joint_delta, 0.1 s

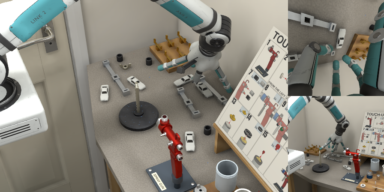R joints 6 51 84 35 52 -80, 678 53 73, 2 46 -89, 63 68 37, 33, tips 0 -25 147, 113 -37 129, 15 20 146, -14 20 147, -113 -37 129. Torso joints 759. Base. Camera 68 -989 1030, 28 70 -66, 91 -41 -4

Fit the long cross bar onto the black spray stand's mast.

R503507483469496575501t500500500i501500500m499500500r500500500l500500500 B500500500
